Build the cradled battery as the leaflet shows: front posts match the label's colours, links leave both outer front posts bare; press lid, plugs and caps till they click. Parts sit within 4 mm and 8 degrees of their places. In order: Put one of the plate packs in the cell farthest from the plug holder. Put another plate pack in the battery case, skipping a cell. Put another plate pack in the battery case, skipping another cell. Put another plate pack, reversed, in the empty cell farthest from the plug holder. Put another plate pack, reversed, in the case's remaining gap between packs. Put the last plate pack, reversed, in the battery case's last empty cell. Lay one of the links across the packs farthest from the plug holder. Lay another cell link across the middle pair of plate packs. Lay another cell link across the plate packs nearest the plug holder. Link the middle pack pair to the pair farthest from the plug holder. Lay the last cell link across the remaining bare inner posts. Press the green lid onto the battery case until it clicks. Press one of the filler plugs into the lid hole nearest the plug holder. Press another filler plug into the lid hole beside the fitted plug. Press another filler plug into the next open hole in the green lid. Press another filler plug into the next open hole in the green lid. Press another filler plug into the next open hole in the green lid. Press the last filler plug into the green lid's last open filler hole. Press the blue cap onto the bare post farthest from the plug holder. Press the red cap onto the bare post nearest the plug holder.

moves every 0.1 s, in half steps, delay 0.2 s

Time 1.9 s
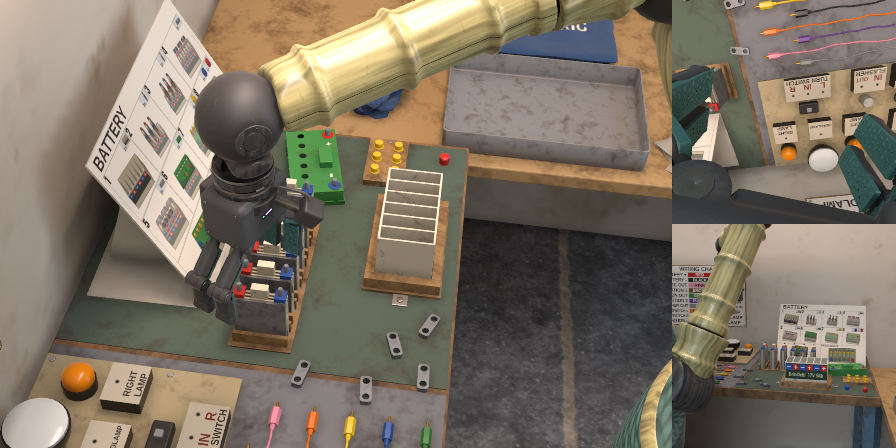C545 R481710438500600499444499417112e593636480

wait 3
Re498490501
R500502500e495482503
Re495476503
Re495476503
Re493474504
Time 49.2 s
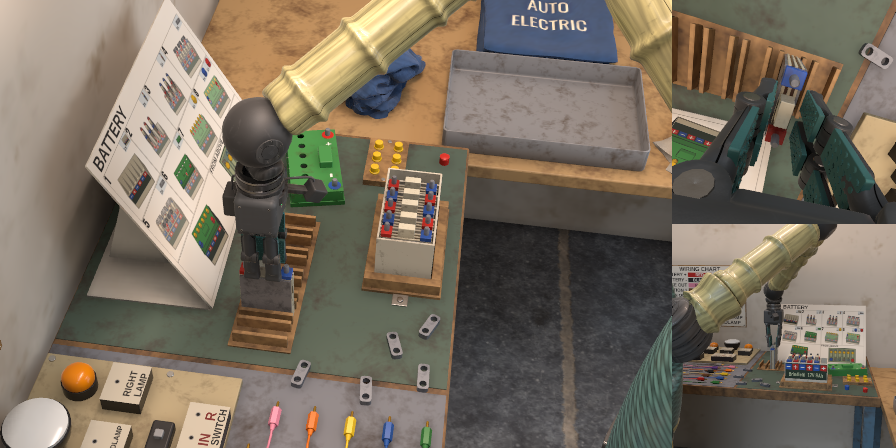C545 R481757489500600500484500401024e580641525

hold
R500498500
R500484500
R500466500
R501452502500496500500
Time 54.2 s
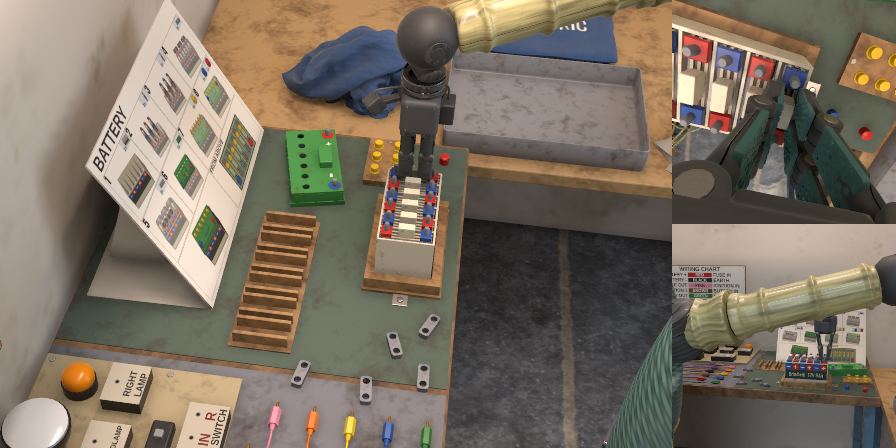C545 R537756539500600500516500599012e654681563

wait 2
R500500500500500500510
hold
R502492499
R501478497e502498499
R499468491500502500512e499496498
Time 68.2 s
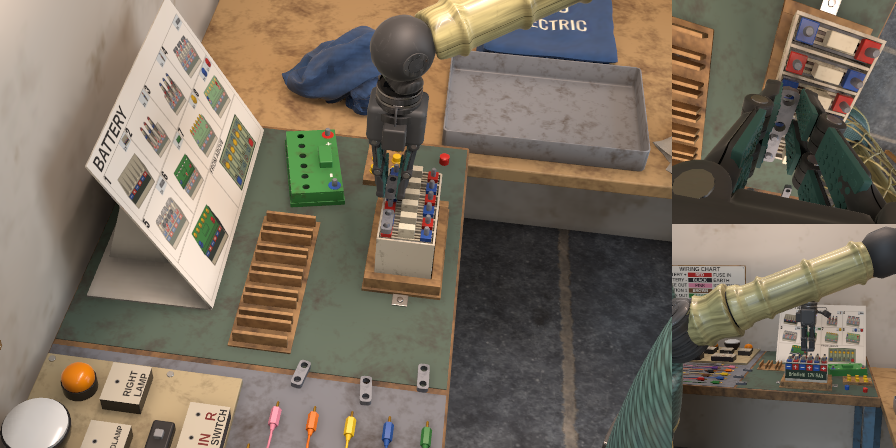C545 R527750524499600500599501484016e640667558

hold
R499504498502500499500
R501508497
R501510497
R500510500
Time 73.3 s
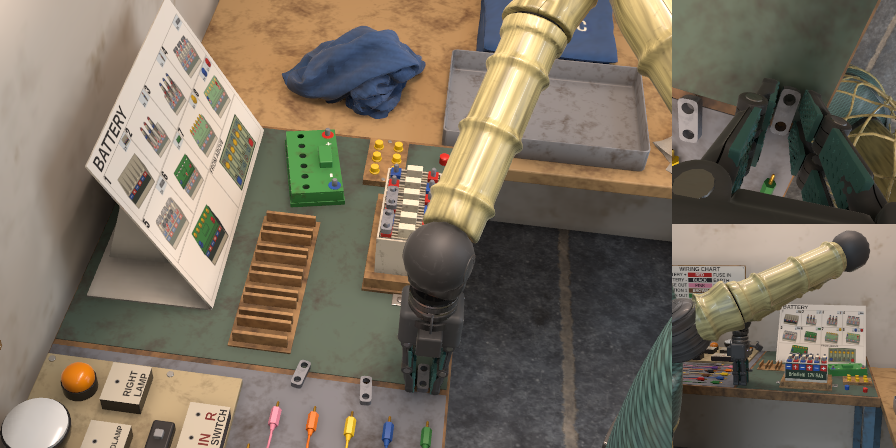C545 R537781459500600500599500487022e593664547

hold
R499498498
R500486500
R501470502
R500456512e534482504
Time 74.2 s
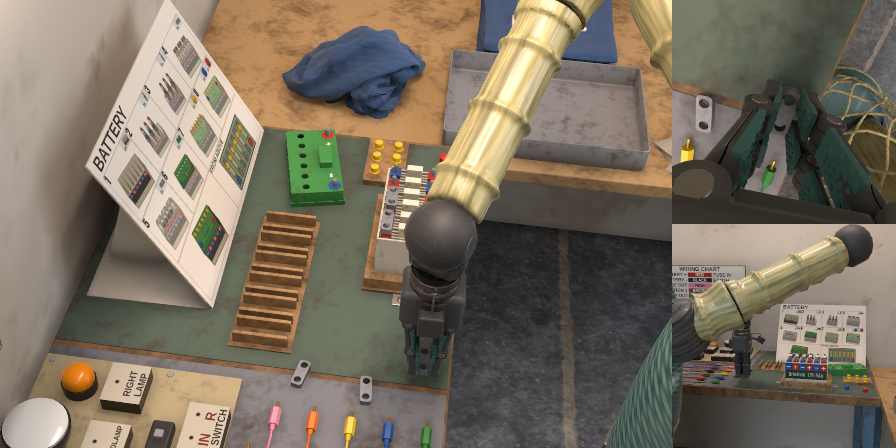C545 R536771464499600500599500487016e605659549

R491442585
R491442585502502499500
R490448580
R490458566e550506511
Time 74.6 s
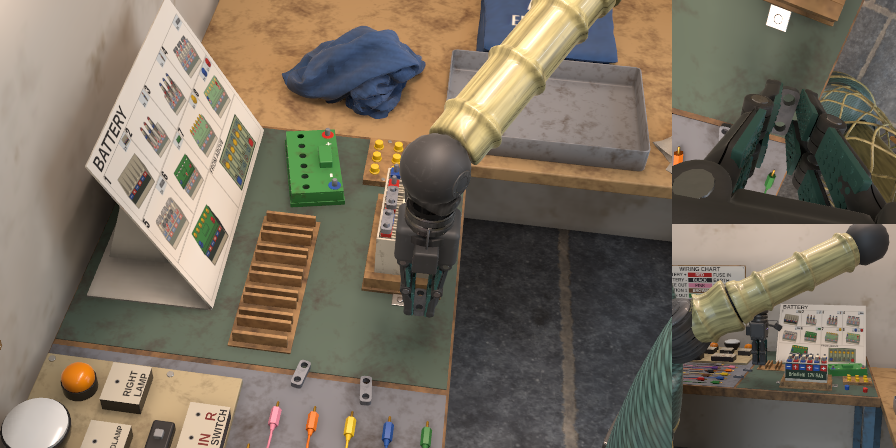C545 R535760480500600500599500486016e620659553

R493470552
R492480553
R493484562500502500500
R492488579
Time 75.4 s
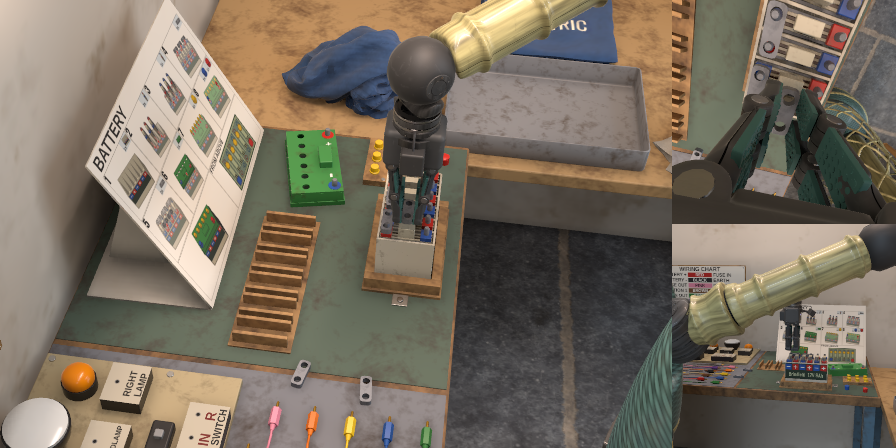C545 R531747515500600499599500485016e642665558

R490494580
R492504558
R494512535
R497518514501502502500
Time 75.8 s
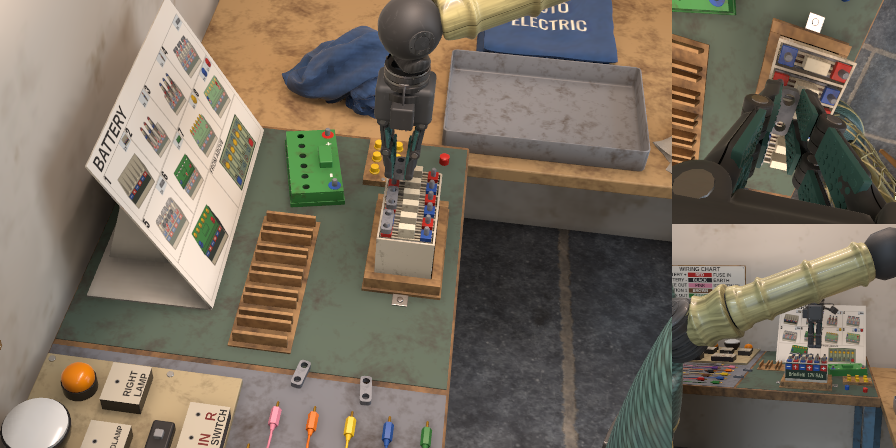C545 R530745532500600499599499484016e645668559

R498520501
R501514497
hold
hold
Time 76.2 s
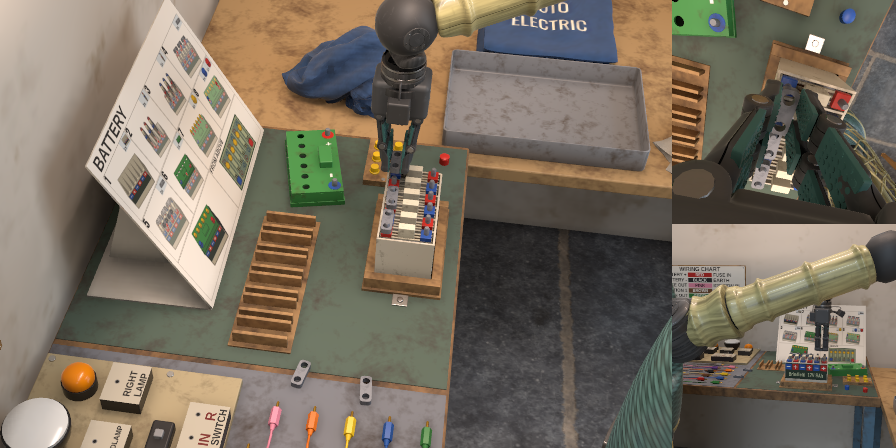C545 R529750537500600500599500483016e645669560

hold
hold
R499504498
R497508499502498499500
R499510498
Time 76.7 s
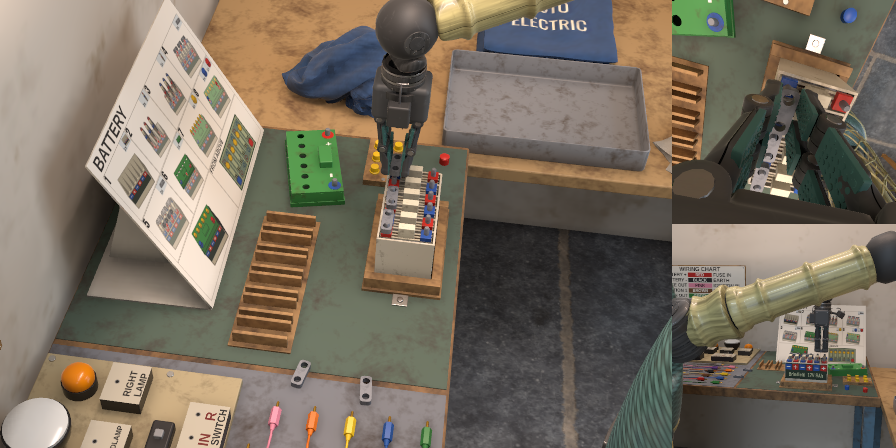C545 R529750537500600500599500483016e646669560

R499510498
R500508500
R500506500
hold
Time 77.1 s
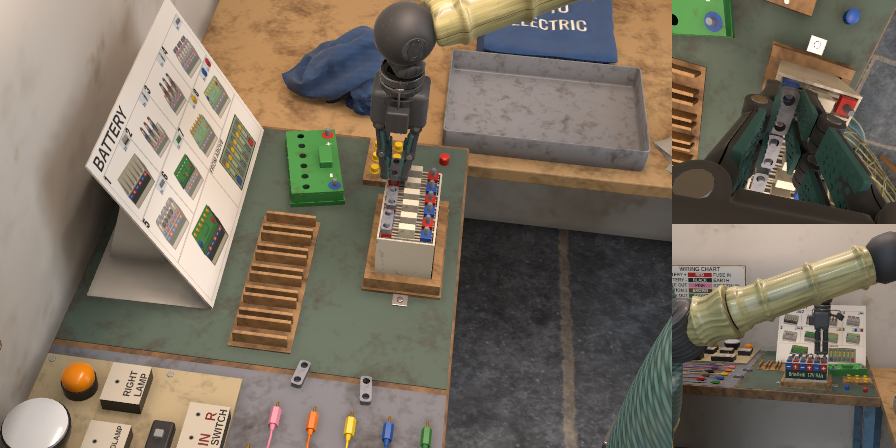C545 R529753537500600500599500484016e644670560

R501502497
hold
hold
R500500500500500500510
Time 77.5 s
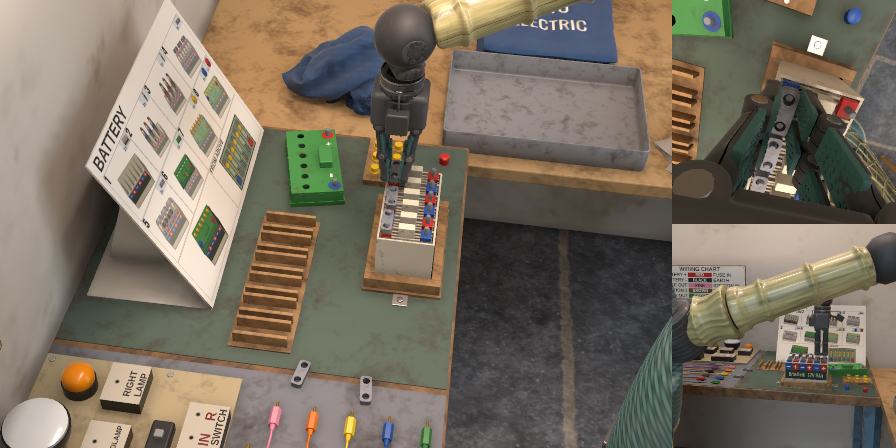C545 R529753537500600500599500484016e644670560

R500498500500500500504
hold
hold
R499498498
R499486498
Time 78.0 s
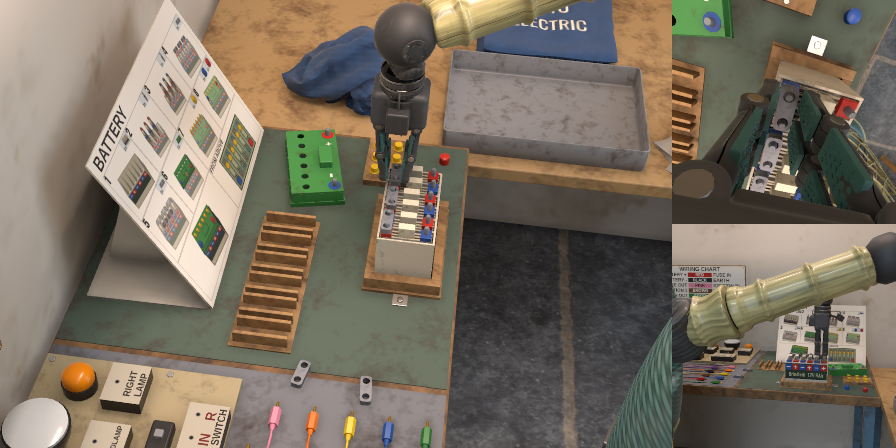C545 R529753537500600500599500484020e645670560

R498470497500500500514
R496466486500502500500
R489472472e485488495
R473486444500504500500e462484493
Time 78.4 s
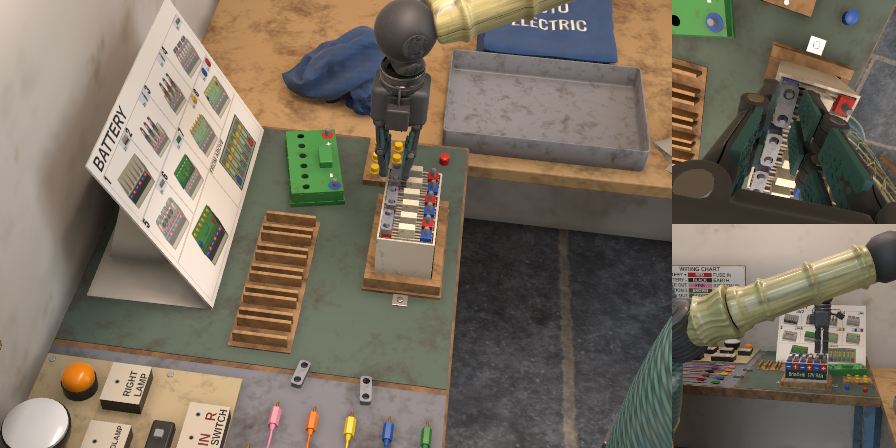C545 R529750537500600500599500484024e645669559

R462500420500506500500e437476488
R457508404500506500500e424472482
R456510400500508500500e420472480
R457512401500508500500e417474478
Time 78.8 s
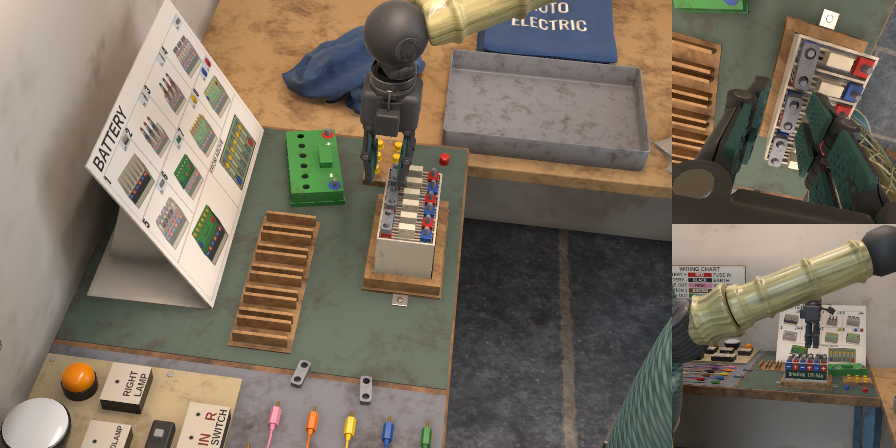C545 R524747526500600500598500481034e637665558

R456516402500506500500e414476474
R456522402498506501500e412482471
R457526404498508501500e411488469
R458530406498508501500e410490468
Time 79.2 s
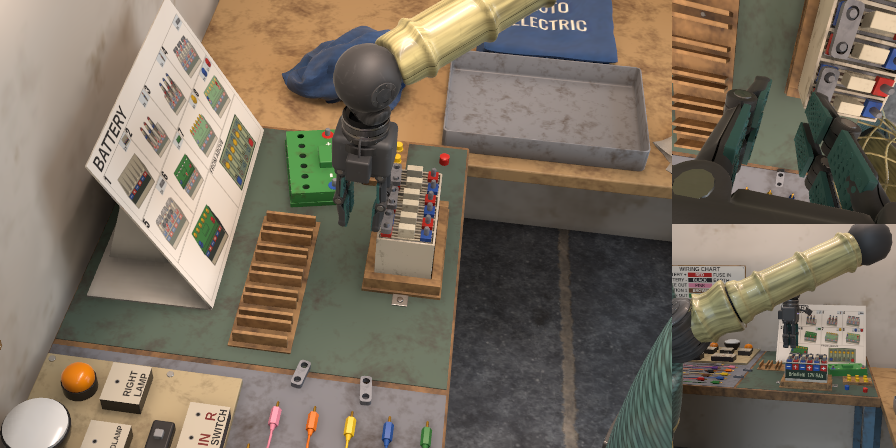C545 R514750505501600501597500476034e619658553

R459534407498506501500e410494463
R458538406498506501500e407498460
R457536408500506500500e411500458
R461536413500506500500e414504456
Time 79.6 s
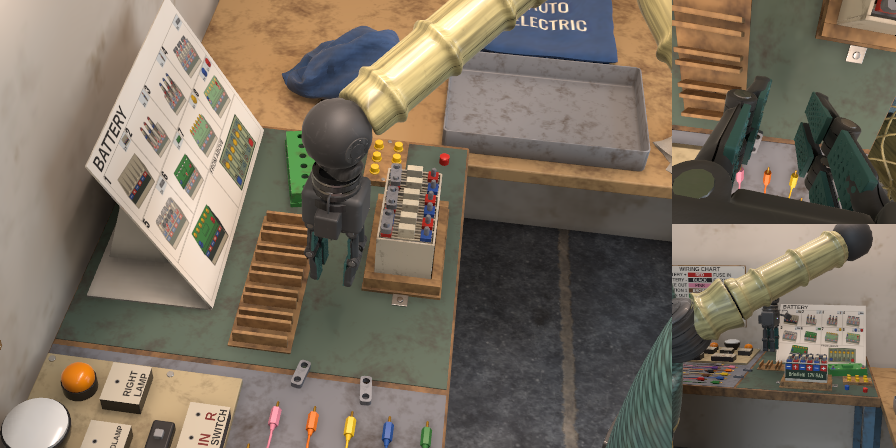C545 R505756484501600500596499470034e598656545

R463536421499506503500e422508457
R475532443499506503500e444510469
R484530465
R493528485
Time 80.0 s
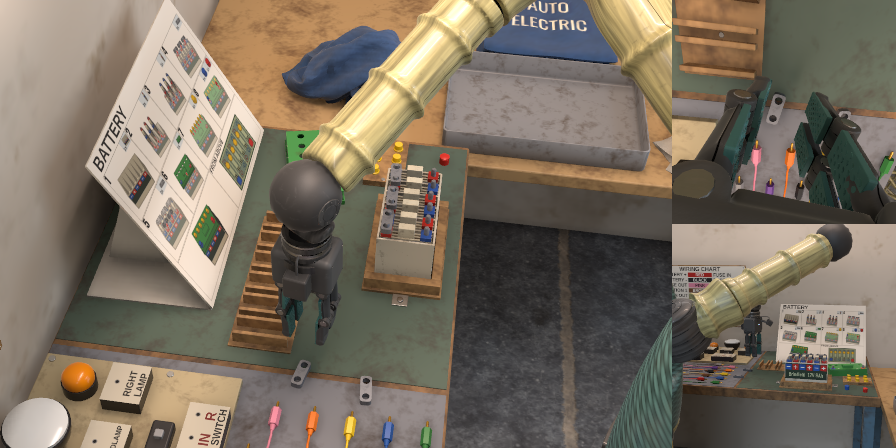C545 R496764466501600501594499466034e579656536

R498526497
R500516500
hold
hold
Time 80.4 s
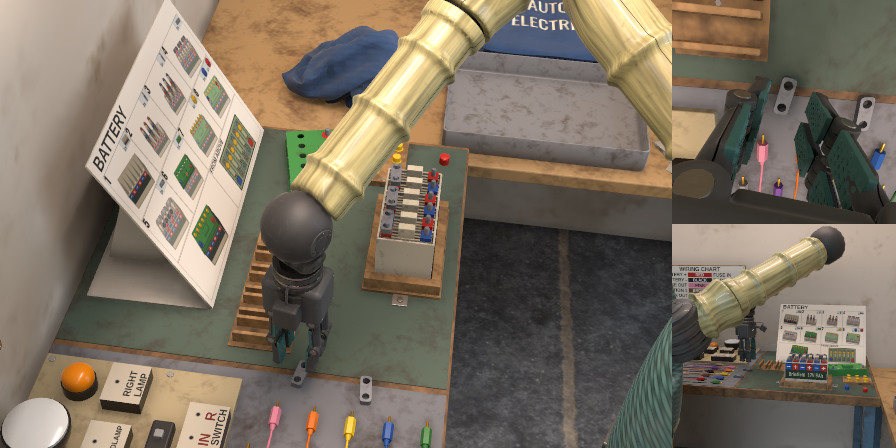C545 R494771461500600501594500465034e573659533

hold
hold
R502510499500500500488
R502522499
R501534497
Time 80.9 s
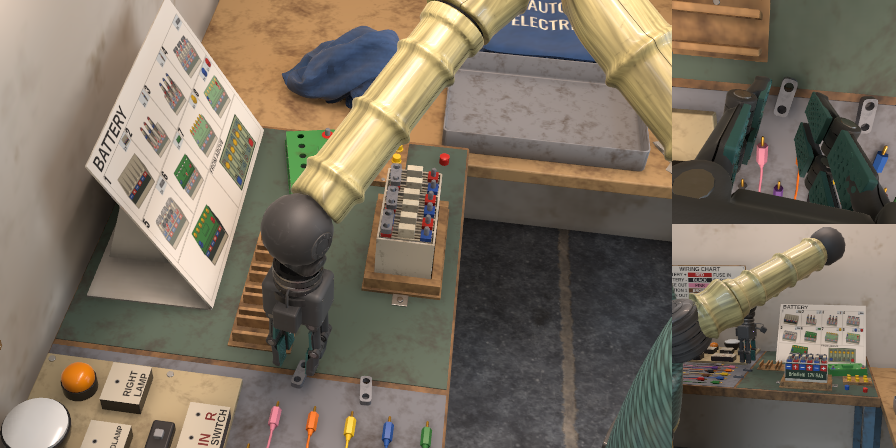C545 R494771461500600500594500465034e573659533

R501538497e486524504
R502532499e490524507
R500522500e495512503
R500510500e497504499
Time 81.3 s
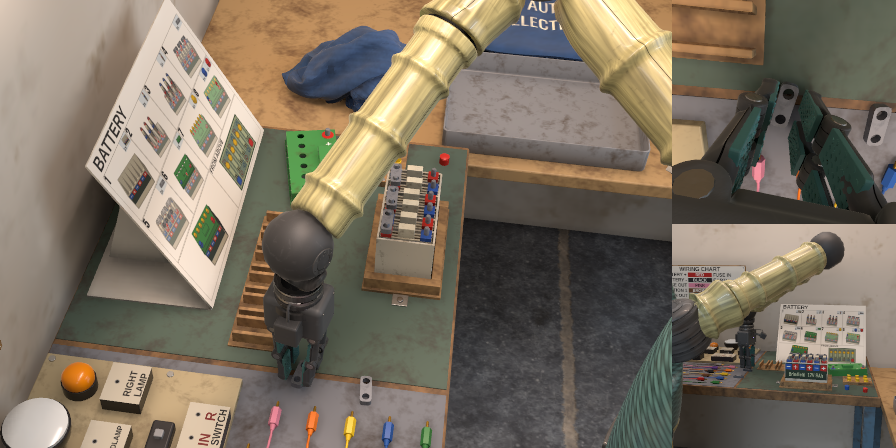C545 R494779460500600500594500465022e570662533

Re500502500
hold
R500500500500500500478
hold
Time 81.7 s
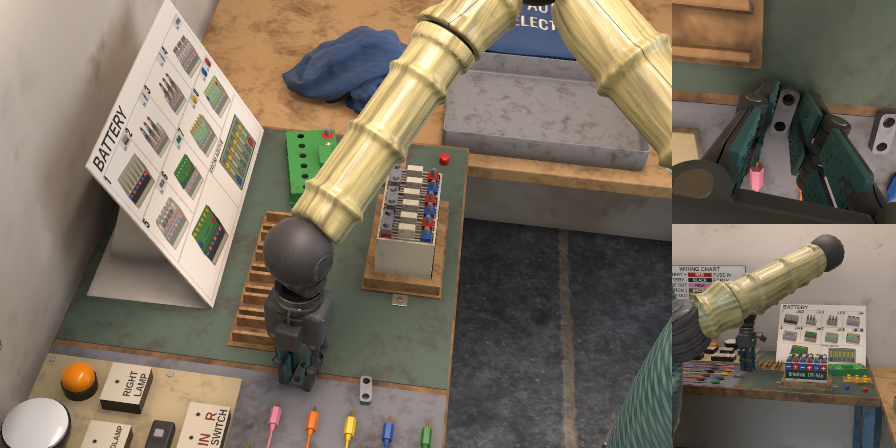C545 R494781461500600500594500465022e570664533

hold
hold
R502492499
R502476499
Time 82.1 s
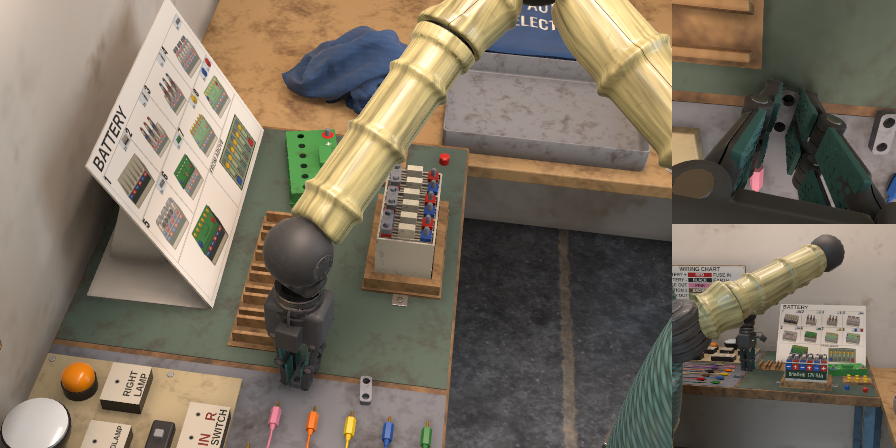C545 R494781461500600500594500465016e570664533

R505462504500498500500
R513454516
R529450534499496498500e555482529
R546448556499494498500e582484545
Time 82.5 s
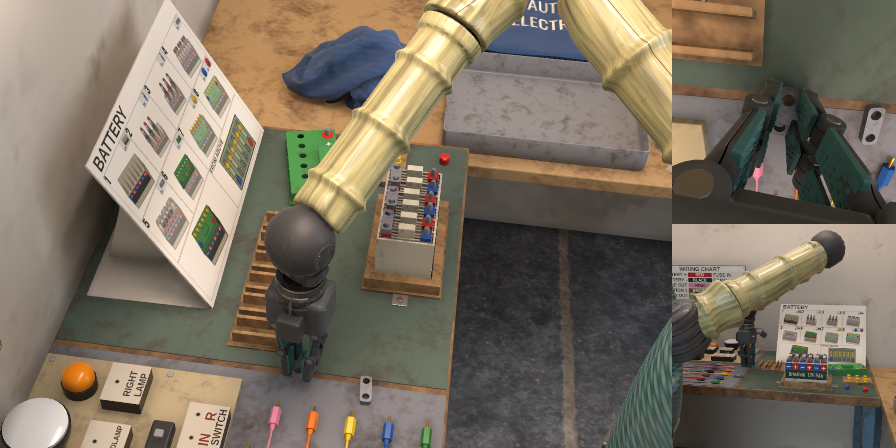C545 R495774462500600501594500466016e574660534

R558450572500492500500e596484550
R562452574500492500500e605486549
R562452574499492498500e606490543
R561452575501492497500e607496540
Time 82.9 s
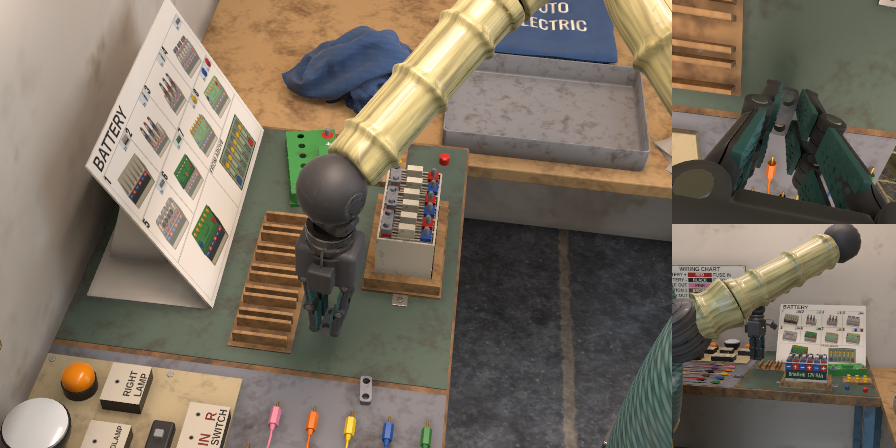C545 R505764474499600500595501470016e588657541

R559454573502492499500e604500535
R556456568502494499500e599504528
R549462557501494497500e583506522
R538474544501496497500
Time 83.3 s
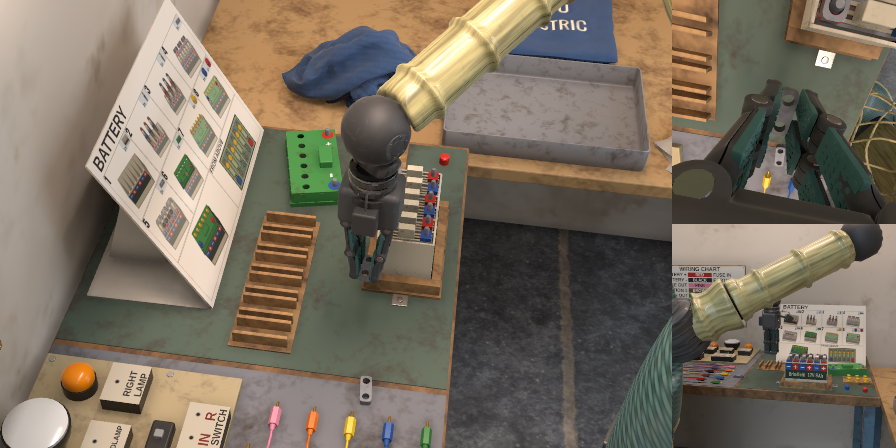C545 R519754490499600500597501476016e612656550

R537480545502496499500
R546480556502494499500
R554478565500492500500e591528520
R556482568500492500500e590536518
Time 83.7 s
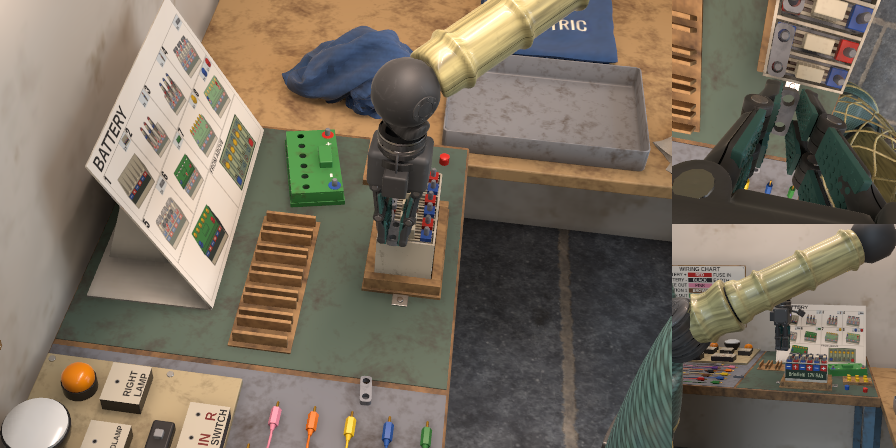C545 R528748501500600500598500479016e629658554

R547492558501494497500e573530513
R530504535501496497500
R514514517
R504520507
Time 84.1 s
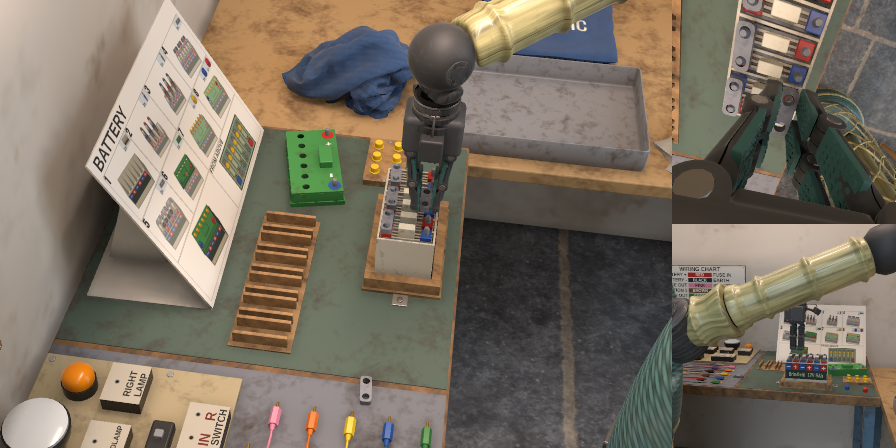C545 R540746514500600499599500485016e650665558

R500520500
hold
hold
hold
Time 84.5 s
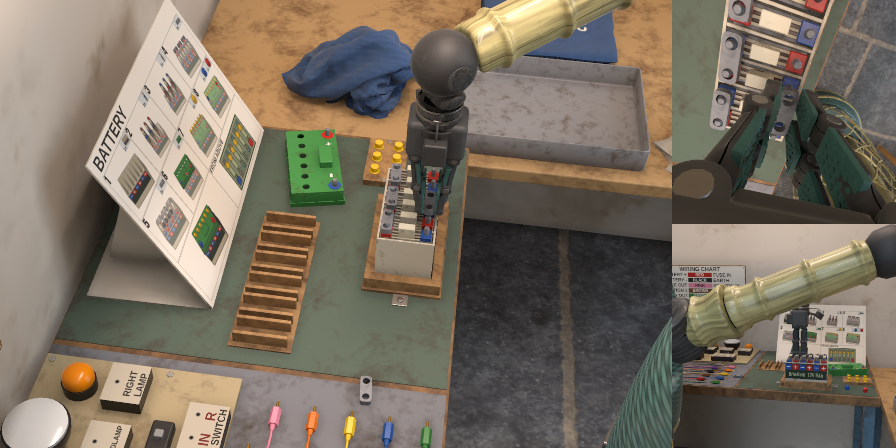C545 R540749515500600499599499485016e650667558

hold
R501504502501502502500
R503510501
R502512499500502500500
R499512498
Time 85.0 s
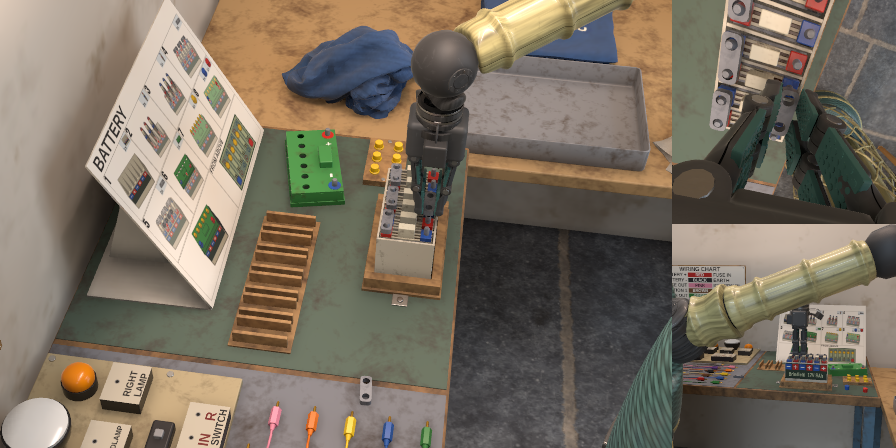C545 R540750516500600500599500484016e650667558

R499510498
R501508497
hold
hold
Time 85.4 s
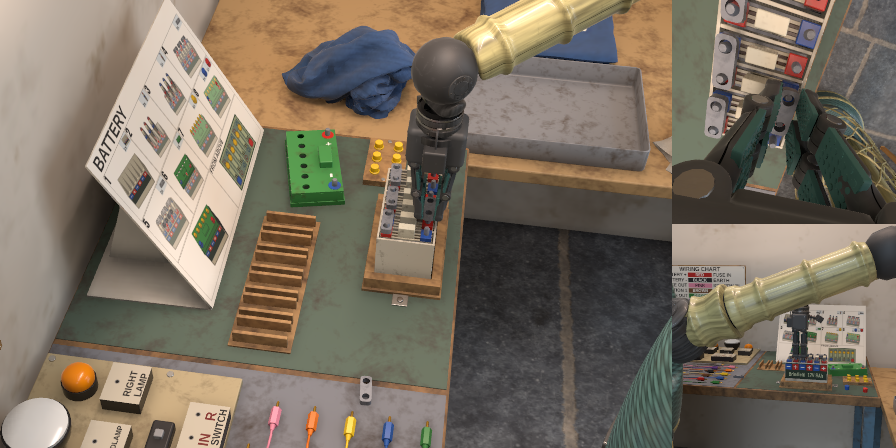C545 R541753516500600500599500483016e650667559

hold
hold
R500500500500500500510
R500500500500500500504
hold
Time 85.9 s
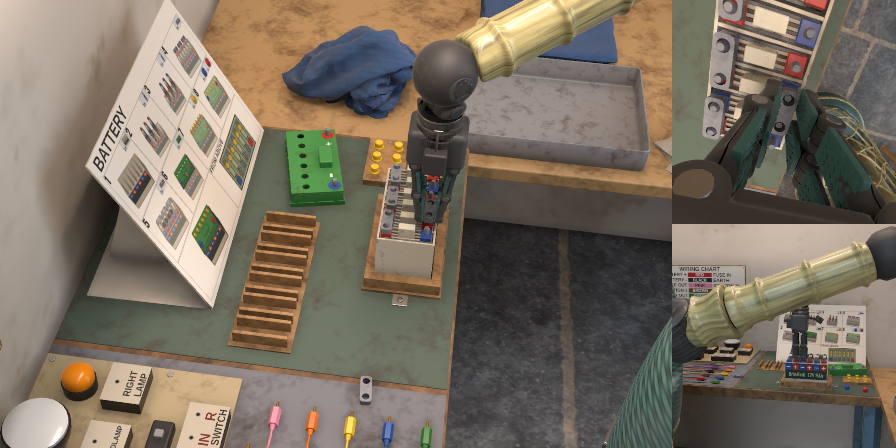C545 R541753515500600500599500483016e650668559

hold
R499498498
R499486498
R498472497500500500514
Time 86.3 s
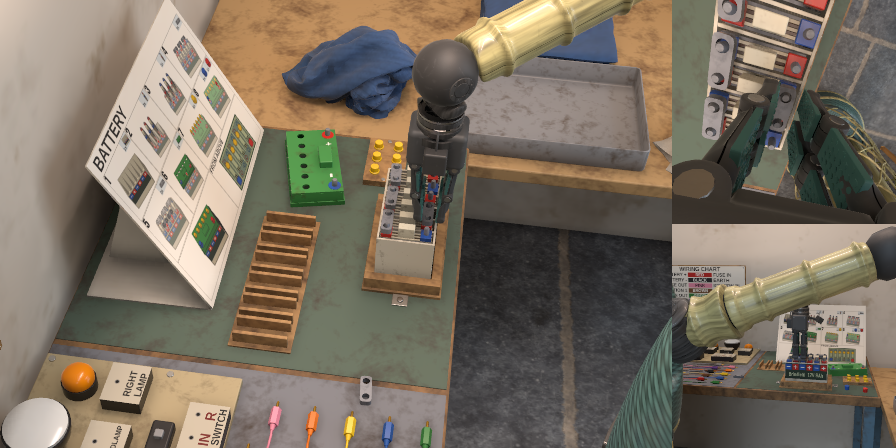C545 R541753515500600500599500483020e650668559

R496468491e498490497
R492474477e488488496
R483490452502498499500e462478493
R473504425502496499500e436470489
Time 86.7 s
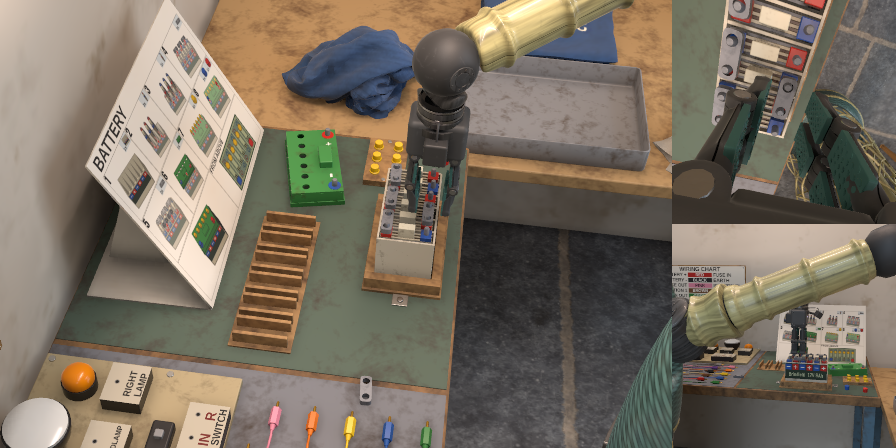C545 R540748514500600500599500483034e650666558

R466514410500496500500e416468485
R464522407500496500500e410472482
R466528407500494500500e405476478
R466532407498494501500e403482475
